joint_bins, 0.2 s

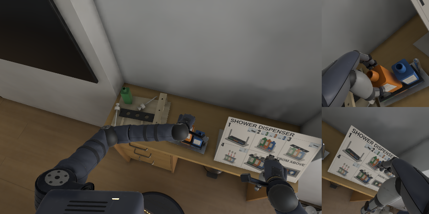R joints 81 92 -86 133 -121 60 -130, 431 -350 1143, 0 0 -100, 100 0 0, 96, tips 15 -12 123, 21 106 124, 4 106 125, -13 107 122, -28 104 102. L joints 48 11 -67 92 13 -88 69, 549 -18 994, 0 0 -100, -100 -6 0, 43, tips 15 -16 124, 23 -74 125, 6 -74 125, -10 -43 55, -22 -42 51. Torso joints 860. Base. Camera 157 -108 1995, 40 24 -89, 42 -90 -6

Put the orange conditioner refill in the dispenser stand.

128 128 128 128 128 128 128 255 128 128 128 128 128 128 128 128 128 128 128 128 128 128 128 126 128 125 123 126 134 130 74 128 128 128 128 128 128 128 128 128 128 128 128 128 128 128 128 128 128 128
